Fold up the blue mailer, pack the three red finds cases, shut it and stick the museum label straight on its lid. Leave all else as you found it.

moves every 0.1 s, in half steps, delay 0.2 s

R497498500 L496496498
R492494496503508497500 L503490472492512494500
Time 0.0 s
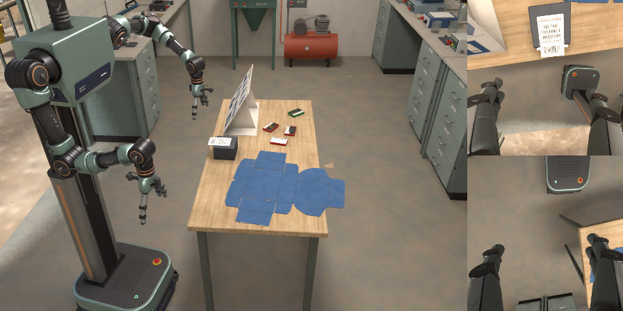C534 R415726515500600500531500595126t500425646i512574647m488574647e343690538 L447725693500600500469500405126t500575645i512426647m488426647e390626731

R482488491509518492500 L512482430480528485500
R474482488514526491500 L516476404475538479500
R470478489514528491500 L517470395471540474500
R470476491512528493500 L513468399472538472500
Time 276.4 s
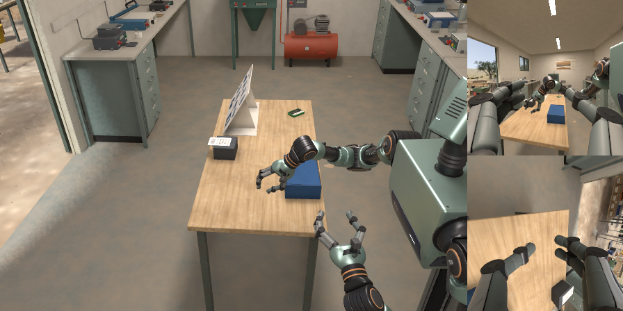C534 R518735548440580508421440510030t500476646i512523647m488523647e615726575 L557682447491472596599508512065t500542645i512460647m488459646e621749372

B518504494
B523506492
B527507490
B531507488
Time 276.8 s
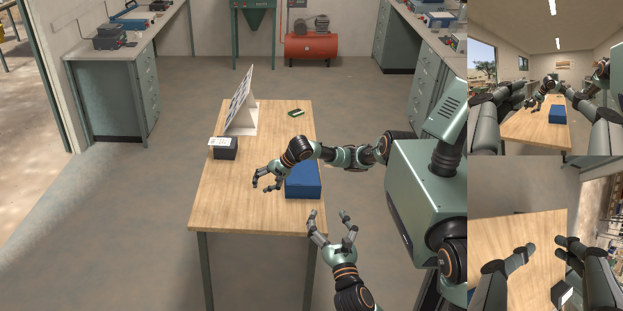C534 R512736549440580509421440511030t500476646i512523647m488523647e610726573 L549683447492472596599508510065t500542645i512460647m488459646e611749371

B535508487
B539509485
B544510483
B546511482
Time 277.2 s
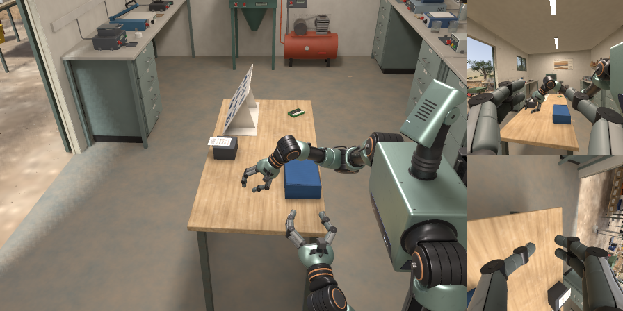C534 R501735551441580512422440515030t500476646i512523647m488523647e599726572 L534682448496472596599508506065t500542645i512460647m488459646e593749369

B549511482
B553512480
B557513478
B559513478
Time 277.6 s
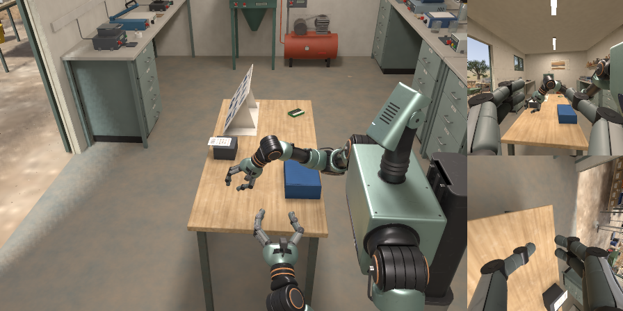C534 R482735555442580516423440520030t500476646i512523647m488523647e584726570 L508682451503472596600508500065t500542645i512460647m488459646e566749368

B563514477
B564514476
B566515475
B567515475
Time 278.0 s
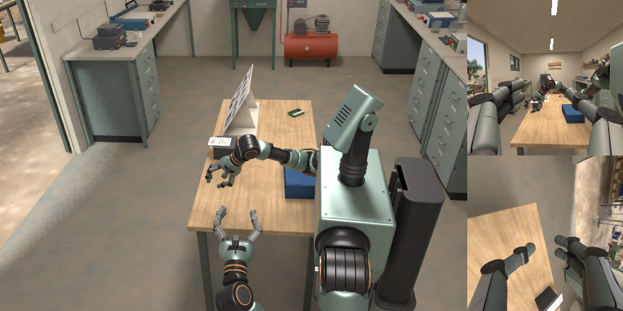C534 R464736561443580519424440525030t500476646i512523647m488523647e565726569 L483683455509472596599508493065t500542645i512460647m488459646e532749369

B570515474
B572515473
B572516473
B572516473
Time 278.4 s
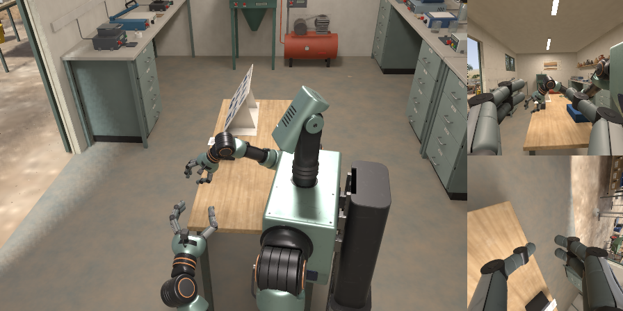C534 R442736569444580524426440530030t500476646i512523647m488523647e543726569 L453683462516472595599508485065t500542645i512460647m488459646e495749372

B572516473
B571516473
B571516473
B570515473
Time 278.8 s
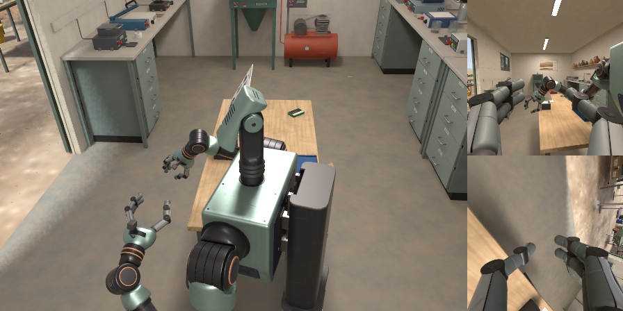C534 R417736581447580529430440537030t500476646i512523647m488523647e521726571 L418683473525472593597508476065t500542645i512460647m488459646e456749379

B569515474
B570515474
B568515474
B564514475
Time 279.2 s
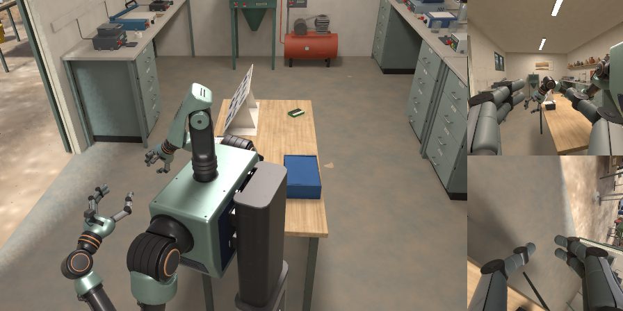C534 R397736594450580533433440543030t500476646i512523647m488523647e499726575 L389683486533472590595508468065t500542645i512460647m488459646e419749389

B562514477
B560513478
B558513478
B555513479
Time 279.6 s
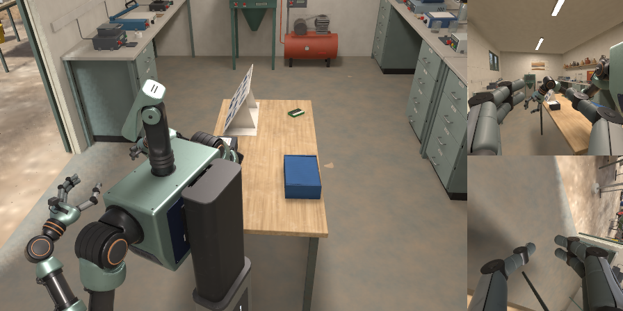C534 R382736604452580536436440547030t500476646i512523647m488523647e481726581 L367683498538472588592508462065t500542645i512460647m488459646e387749401

B552512480
B547511482
B544510483
B541510485
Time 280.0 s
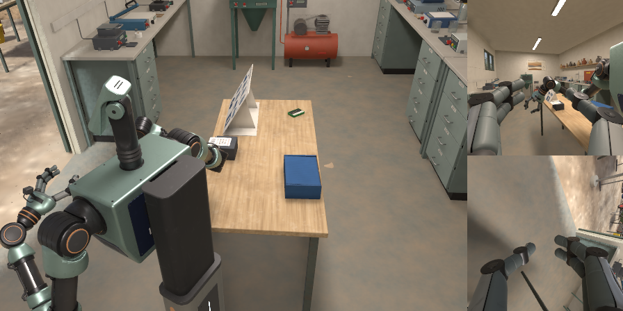C534 R368736616454580539439440551030t500476646i512523647m488523647e465726586 L346683510544472586590508457065t500542645i512460647m488459646e361749412

B536508487
B533507488
B529507489
B524506491
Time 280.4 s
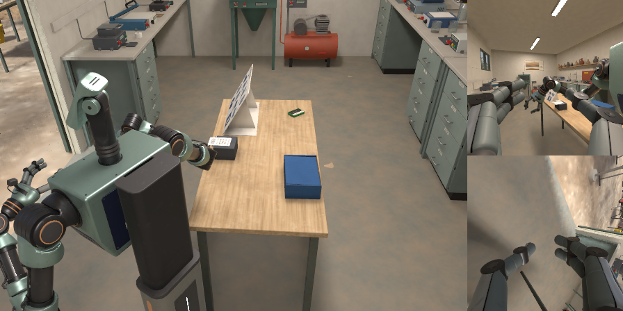C534 R359736624456580541441440554030t500476646i512523647m488523647e455726590 L333683519547472584588508453065t500542645i512460647m488459646e342749421

B518505493
B514503494
B510502496
B505501498
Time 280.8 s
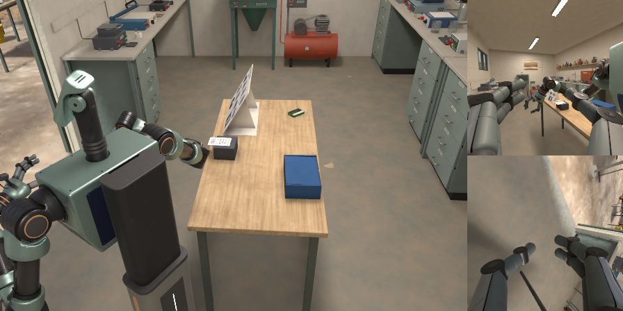C534 R354736629457580542442440555030t500476646i512523647m488523647e449726593 L325683525549472582587508451065t500542645i512460647m488459646e333749426

hold
hold
hold
hold
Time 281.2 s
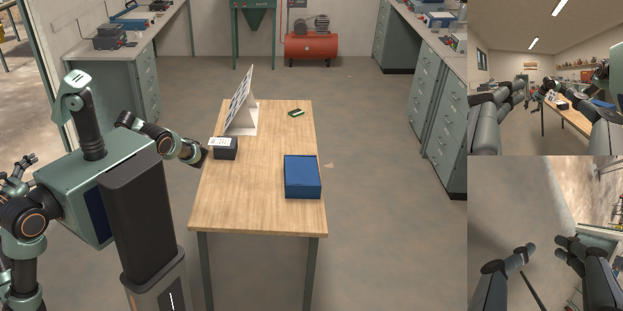C534 R354736629457580542442440555030t500476646i512523647m488523647e448726593 L325683526550472582587508451065t500542645i512460647m488459646e331749427

hold
hold
hold
hold
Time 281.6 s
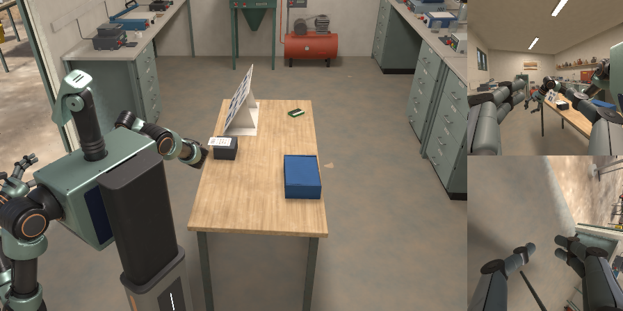C534 R354736629457580542442440555030t500476646i512523647m488523647e448726593 L325683526549472582587508451065t500542645i512460647m488459646e331749427

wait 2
R536502528505524496500
R571506558509550492500
R587508565514558491500
R591508563516560492500
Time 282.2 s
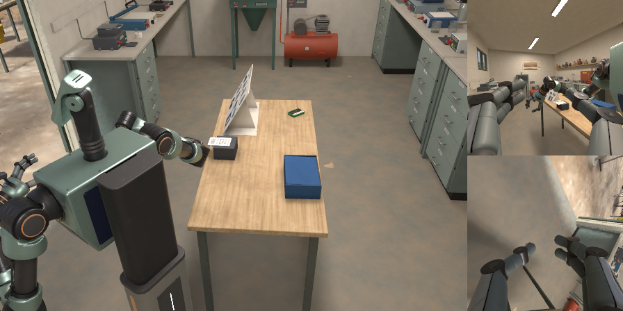C534 R364737638471579554455439565030t500476646i512523647m488523647e451723594 L325683526549472582587508451065t500542645i512460647m488459646e331749427

R591510554518556493500
R595514549519556492500
R599516545524556491500
R601518541525556492500
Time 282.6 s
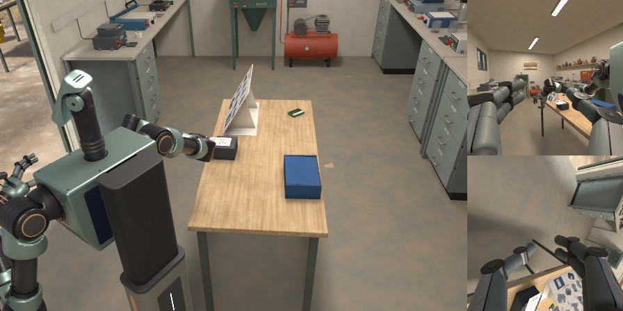C534 R384740651503571570480431570030t500476646i512523647m488523647e457719594 L325683526549472582587508451065t500542645i512460647m488459646e331749427

R601520541527556496500
R598518541530554499500
R598518544531552500500
R597514545533550502500
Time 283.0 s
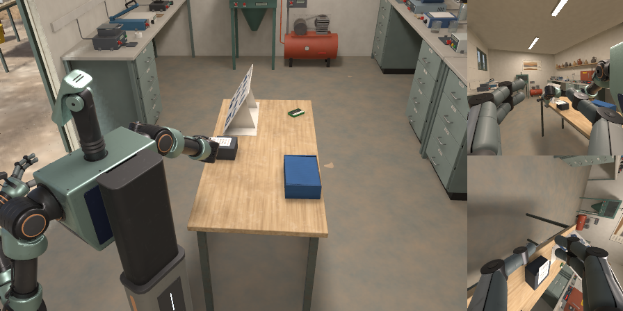C534 R404743659532557576503420559030t500476646i512523647m488523647e461720591 L325683526549472582587508451065t500542645i512460647m488459646e331749427

R598510546535550505500
R599508545535548505500
R601504541535548505500
R605500536537548504500
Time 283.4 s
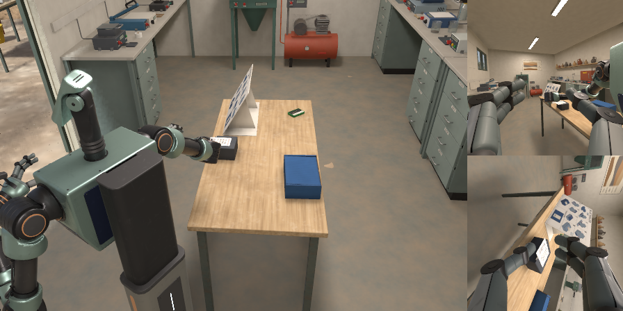C534 R426746670558540571523408533030t500476646i512523647m488523647e462720590 L325683526549472582587508451065t500542645i512460647m488459646e331749427

R603498527535548502500
R598496518533546502500
R560496507520528502500
R518496500
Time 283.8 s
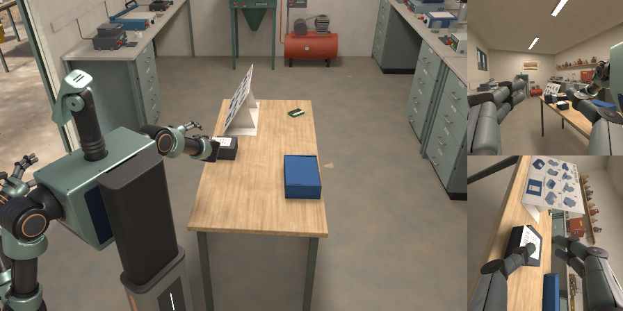C534 R450746676581524554530405497030t500476646i512523647m488523647e461719592 L325683526549472582587508451065t500542645i512460647m488459646e331749427

hold
R499498496500500500500
hold
hold
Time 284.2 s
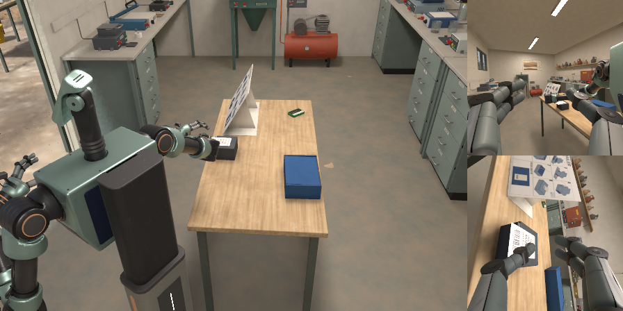C534 R452746676583523551530405494030t500476646i512523647m488523647e461719592 L325683526549472582587508451065t500542645i512460647m488459646e331749427

hold
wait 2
R490526510498498488500
R481558524498496478500
R475570526495496475500
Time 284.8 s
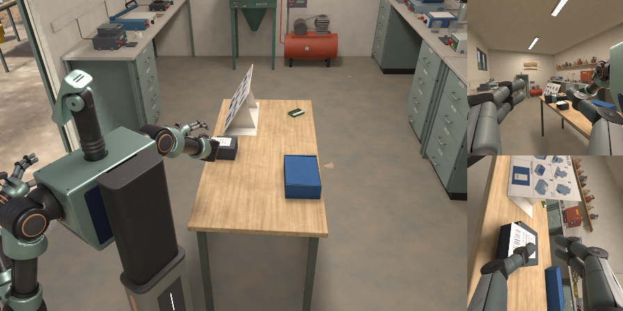C534 R452746677583522551529405494030t500476646i512523647m488523647e457722591 L325683526549472582587508451065t500542645i512460647m488459646e331749427

R476566525495494475500
R487552519496494480500
R500538510497496484500
R515522503498498488500
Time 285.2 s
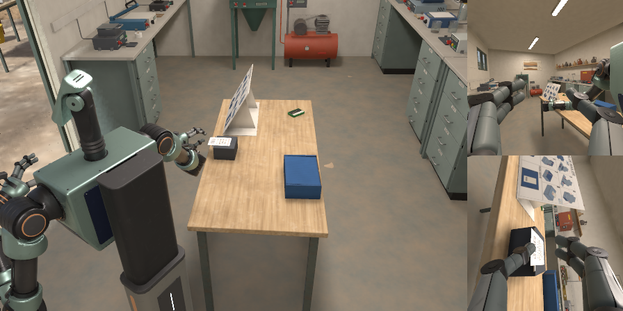C534 R448761683584509553512401498030t500476646i512523647m488523647e439734587 L325683526549472582587508451065t500542645i512460647m488459646e331749427

R524512498
R529506497499498496500
R530502496
R529500494500500497500
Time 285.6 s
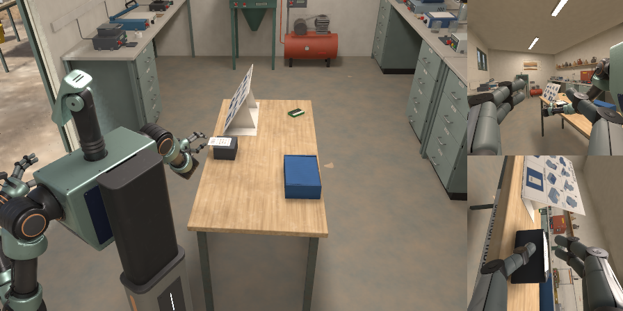C534 R451766684584504554505400499030t500476646i512523647m488523647e438735587 L325683526549472582587508451065t500542645i512460647m488459646e331749427

R527500496500500497500
R517500496
hold
hold
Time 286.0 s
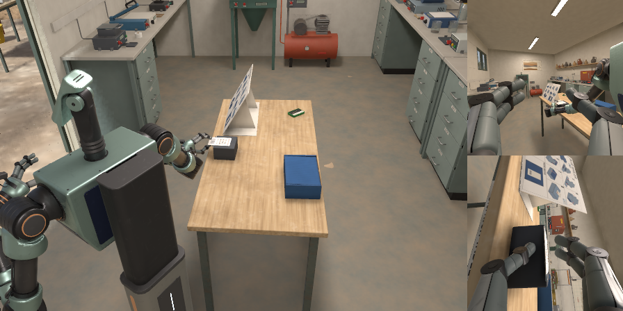C534 R457766683584502554502400499030t500476646i512523647m488523647e442734587 L325683526549472582587508451065t500542645i512460647m488459646e331749427

Rt500505500i500496500m500496500
Ri500495500m500495500
Rt500506500i500495500m500495500
Rt500506500i500495500m500495500
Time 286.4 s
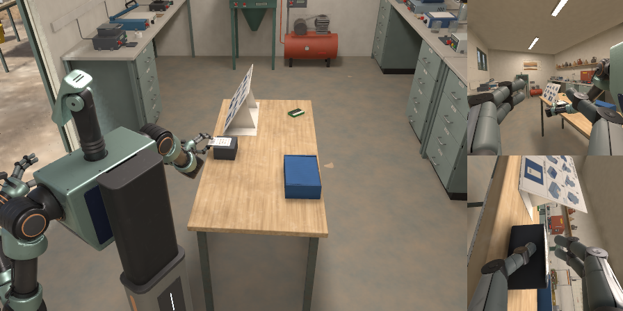C534 R457766683584502554502400499024t500479646i512520647m488520647e442734587 L325683526549472582587508451065t500542645i512460647m488459646e331749427

Rt500506500i500495500m500495500
Rt500506500i500495500m500495500
Rt500506500i500495500m500495500
Rt500506500i500495500m500495500
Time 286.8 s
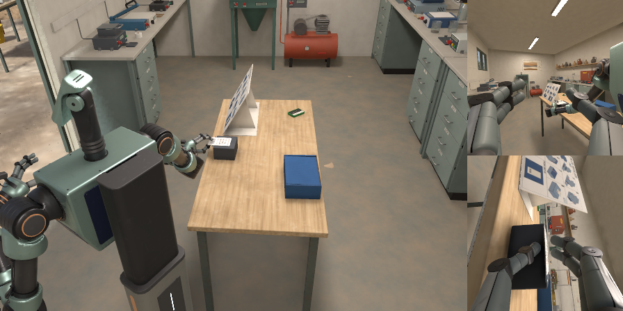C534 R457766683584502554502400499010t500487646i512514647m488514647e442734587 L325683526549472582587508451065t500542645i512460647m488459646e331749427

Rt500506500i500495500m500495500
Rt500505500i500495500m500495500
Ri500495500m500495500
Ri500495500m500495500
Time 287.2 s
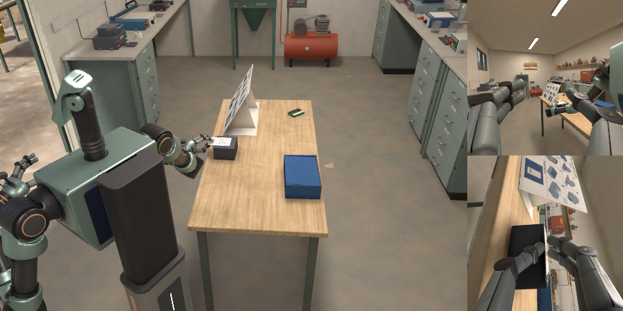C534 R457766683584502554502400499000t500493646i512509647m488509647e442734587 L325683526549472582587508451065t500542645i512460647m488459646e331749427

Rt500505497i500496498m500496498
Rt500510494i500494496m500494496
Rt500515492i500491495m500491495
R500496497t500514493
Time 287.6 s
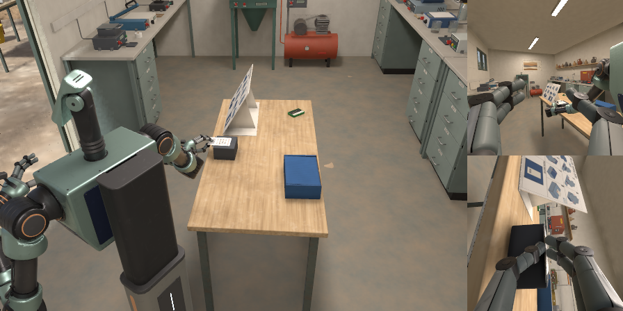C534 R457766683584502554502400499000t500493646i512508647m488508647e442734587 L325683526549472582587508451065t500542645i512460647m488459646e331749427

R497488497t500512494
R493478498
R486466499
R479458499
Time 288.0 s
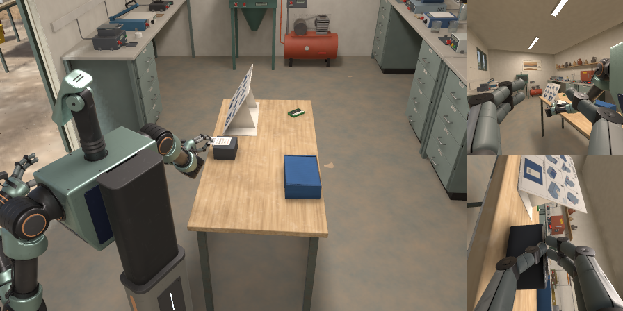C534 R456764683584502554502400500000t500495645i512508646m488508646e443734587 L325683526549472582587508451065t500542645i512460647m488459646e331749427

R473454502
R471450503
R471448503
R473450502
